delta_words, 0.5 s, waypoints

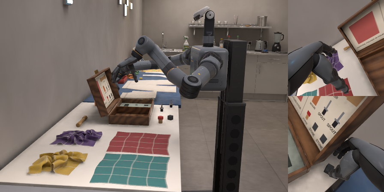R -215 499 2286, 8 98 -16, -89 -1 -46, 43, tips 16 17 123, 26 77 125, 6 77 125, -13 40 66. L -97 297 1758, 0 100 0, 100 0 6, 96, tips 17 13 122, 29 -106 123, 6 -107 125, -18 -107 121. Base. Camera 1415, 0 21 98, 100 -1 0

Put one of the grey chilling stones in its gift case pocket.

R right 5 down 43 away 3 cw 1 close 2t500501500i500499500m500499500r500500500 L right 0
